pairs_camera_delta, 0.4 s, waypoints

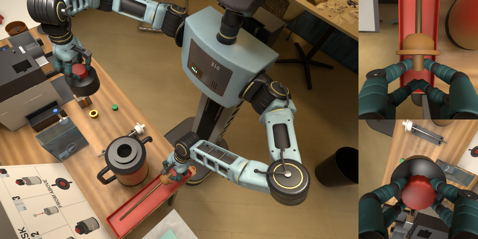R -343 -167 724, -8 48 87, -45 77 -46, 32, tips 19 -24 130, 19 24 130, -19 25 130, -19 -25 130. L -25 214 869, -25 60 76, -67 -67 31, 10, tips 19 13 130, 19 -14 130, -19 -4 128, -19 5 128. Base. Camera 976, 8 -49 -87

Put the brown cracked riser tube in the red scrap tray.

R: position x=+0 y=+0 z=-1 grip=-15 thumb thumb_x=-2 thumb_y=+25 thumb_z=-10 index index_x=+5 index_y=-40 index_z=-23 middle middle_x=+5 middle_y=-40 middle_z=-23 ring ring_x=+5 ring_y=+41 ring_z=-24 | L: position x=+0 y=+3 z=+5 rotation rx=-0.7 ry=-0.2 rz=+0.2 grip=-10 thumb thumb_x=+0 thumb_y=-25 thumb_z=-14 index index_x=+0 index_y=+38 index_z=-27 middle middle_x=+0 middle_y=+30 middle_z=-23 ring ring_x=+0 ring_y=-31 ring_z=-23 | base forward=+0 left=+0 turn_left=+0.0
